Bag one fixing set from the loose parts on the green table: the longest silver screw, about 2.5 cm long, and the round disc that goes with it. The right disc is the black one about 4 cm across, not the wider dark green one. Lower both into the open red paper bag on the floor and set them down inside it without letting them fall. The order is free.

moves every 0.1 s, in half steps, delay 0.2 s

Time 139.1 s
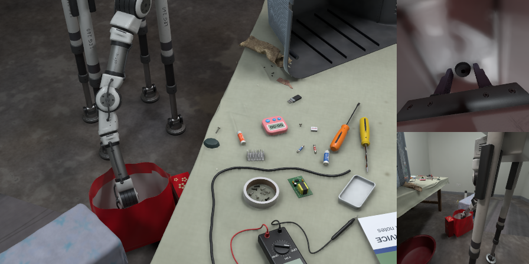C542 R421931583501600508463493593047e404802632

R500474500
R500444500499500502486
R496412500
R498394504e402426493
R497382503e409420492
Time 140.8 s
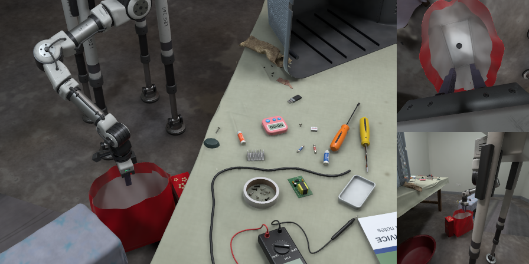C542 R421852583501600507459494591033e361753633

R503380499499484497500e485430513
R503382499498482499500
R505382498500482500500
R509380495500482500500e498432510
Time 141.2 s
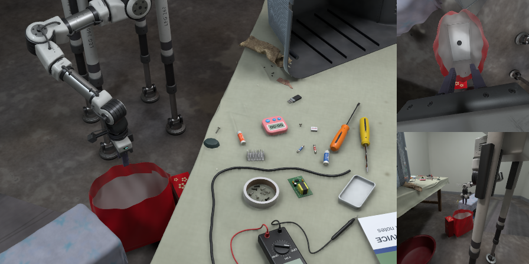C542 R421827583501600506449495586033e357738635

R515382491501484498500e505434504
R523384488499484497500e512440499
R528384486498484499500e516446494
R537388482498482499500e525450485
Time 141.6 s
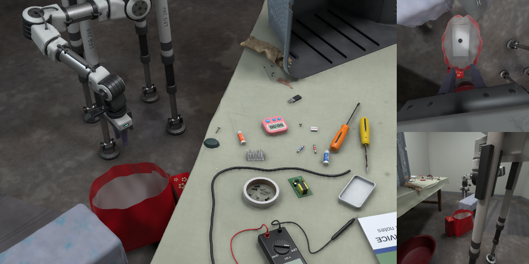C542 R422803581501600505439496579033e356724637

R544392476500482500500e530454477
R555400470500484500500e543458464
R564406465500484500500e550464457
R574416459498482499500e560468450
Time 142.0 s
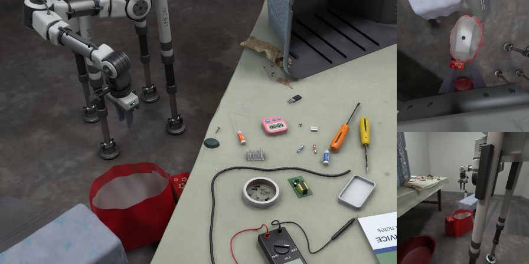C542 R430780577500600504430497571033e361714635

R582426456498482499500e571470446
R590438451498484499500e579480442
R596450449498484499500e586488441
R600462444498484499500e595492442
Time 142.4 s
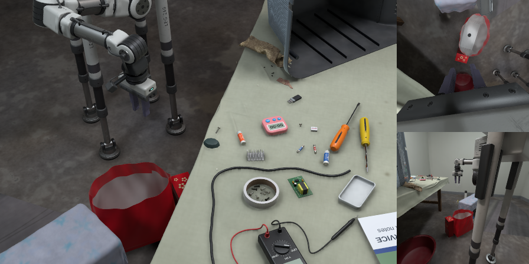C542 R445764569500600503422498562033e373707625

R603472444498484499500e599496446
R603484444498484499500e605504449
R605490443498482499500e611510454
R605498443496482498500e616516458
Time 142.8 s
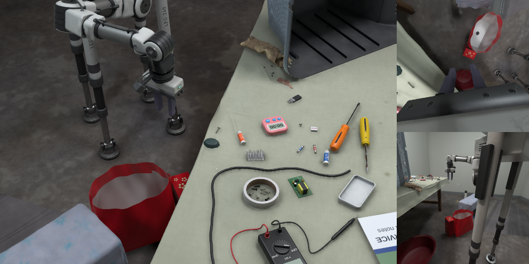C542 R466757558500600503415498553033e392705613

R604504442496484498500e621516467
R598506444496486498500
R589508448498486499500
R568508461498488499500
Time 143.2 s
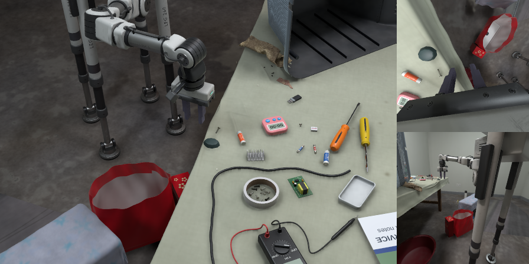C542 R487756546500600502409499543033e415708605

R545506474
R520502485497498501500
hold
R499502497
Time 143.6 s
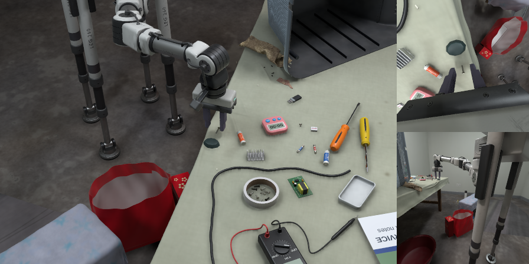C542 R499757540500600502407499536033e436711603

hold
hold
R499502502500500500484
R501504503500504500500
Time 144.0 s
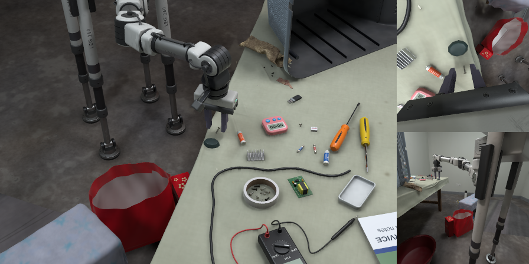C542 R500758539499600501407499536033e437712603

R500506504500506500500
R500506504500506500500
R499506506500506500500
R501506507500508500500
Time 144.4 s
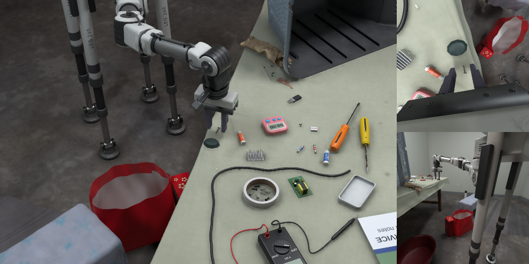C542 R500758540499600501408499539029e437712603

R500506504
R501508503
R500512500
R500512500
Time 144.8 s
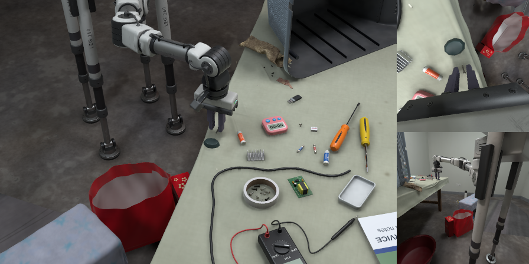C542 R500760541500600501409499542017e435712603

R500512500
R500510500e497498501
R500512500
R500510500
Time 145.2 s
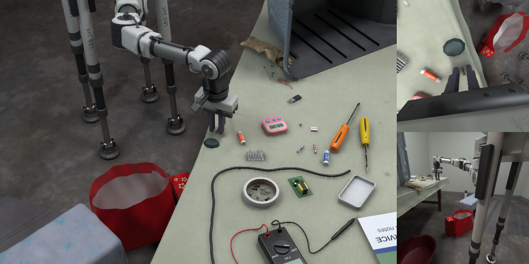C542 R500762541500600501409499542017e434713602

R500512500
R500500500
hold
hold
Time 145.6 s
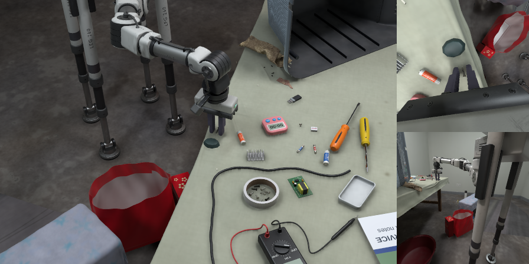C542 R500763541500600501409500542017e434713602

hold
hold
hold
R500500500500500500482
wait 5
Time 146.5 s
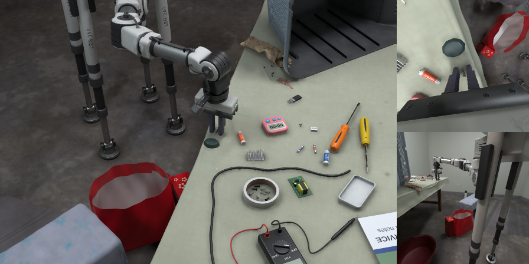C542 R500763541500600501409499542011e434713602

R500498500
R500486500
R500474500
R500464500
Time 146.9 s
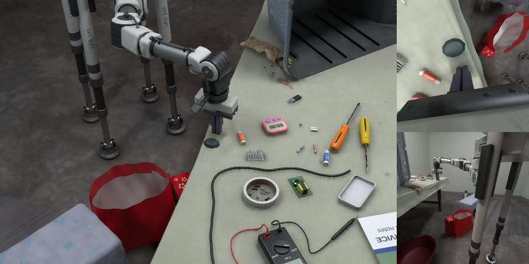C542 R500763541500600501409499542002e434713602

R500464500
R500476500
hold
hold
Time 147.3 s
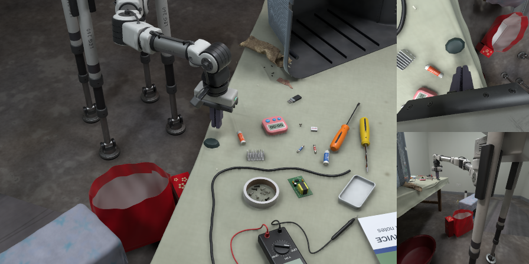C542 R500756541500600501409499542002e436711603

R497500503
R480498515500504500500
R458496529500508500500e430484503
R431494545501512498500e397478508
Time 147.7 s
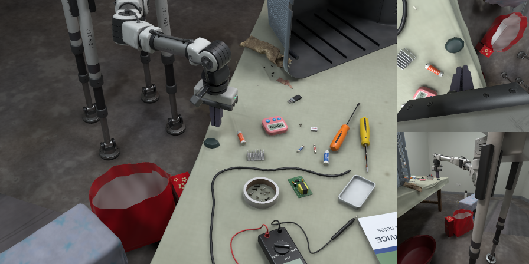C542 R499756542500600501409499542002e435711603

R415496560503514499500e379476520
R405502569504516502500e376482527
R404506571504516502500e381484534
R403514568504516502500e387490541
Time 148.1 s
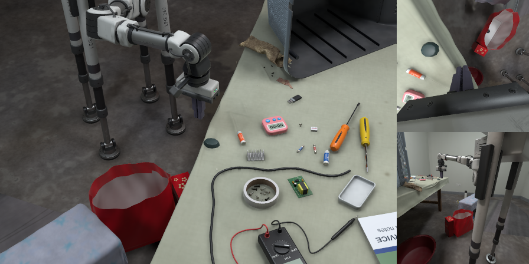C542 R485755551500600501413500550002e417707605

R404524566504516500500e392496545
R408534566504516502500e399504548
R411544565504516502500e404508551
R415556560502516501500e413514551
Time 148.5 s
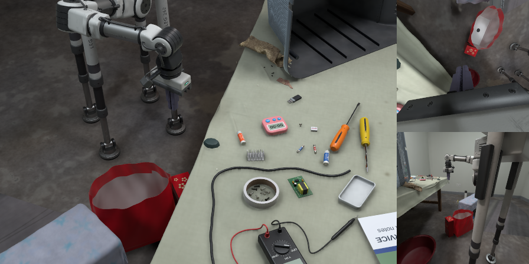C542 R466758565500600502420499559002e393704613

R420566556503516499500e420520551
R427578548502514501500e431528545
R436588543504514502500e441536539
R445596539504516502500e450538532
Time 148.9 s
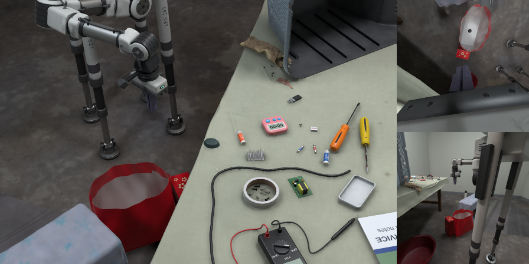C542 R449769577501600503427498568002e375707623

R454602534502516501500e460540526
R462608525502516501500e470542517
R471610520502516501500e479550508
R478614514502516501500e487554500
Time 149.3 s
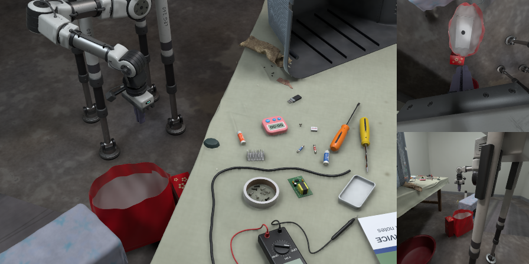C542 R439789584500600505434497575002e364714630

R484614510499516502500e494556495
R489616506499516502500e497558492
R492616503502516501500e503562488
R496616500502516501500e509564484
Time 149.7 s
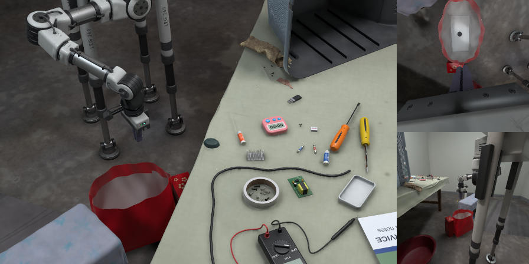C542 R435812587500600506443495582002e361725631

R498616499501516503500
R500614500499516502500
R500616500500516500500
R498618499500516500500e519572493
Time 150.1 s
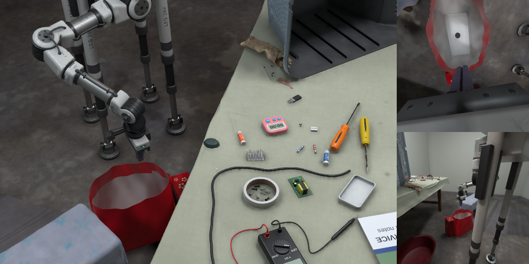C542 R434836588500600507453494588002e363738628

R498616499499514502500e524566491
R500616500499510502500
R500616500
R501616498500502500500
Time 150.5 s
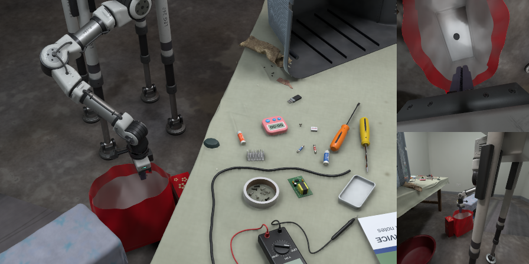C542 R434860588500600508462493592002e367753626

R499614497
R499616497e542568499
R498616499e546566501
R501616498e551570504
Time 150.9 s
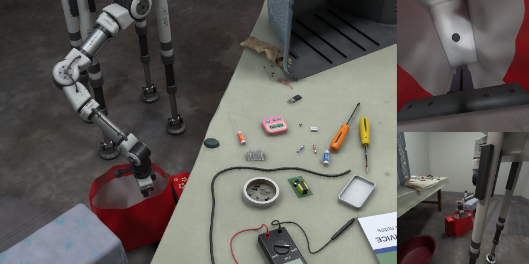C542 R434884588500600508464492593002e374769626

R500616500e555574510
R501614498e563574511
R502612496e572572515
R502604496498500499500e577568515
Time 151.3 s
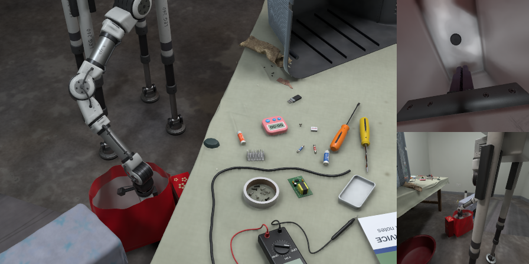C542 R434908588500600508463492593002e384783626

R501592498e576560517
R500566500e561544515
R500542500
R499518497
